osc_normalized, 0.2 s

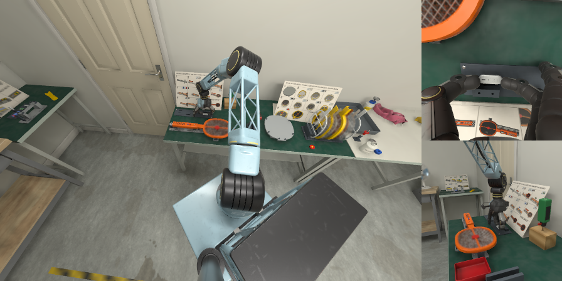R 777 -294 26, -1 -1 -100, 64 77 -1, 37, tips 0 -33 158, 30 98 175, 0 27 160, -30 104 173. Camera 1 163 912, 47 -31 -82, -55 -83 0

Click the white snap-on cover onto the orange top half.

[-0.023, 0.043, 0.210, -0.024, -0.070, 0.003, 0.71, 0.000, 0.000, 0.000, 0.000, -0.012, 0.003, 0.000, 0.000, 0.000, 0.000, 0.000, 0.000]
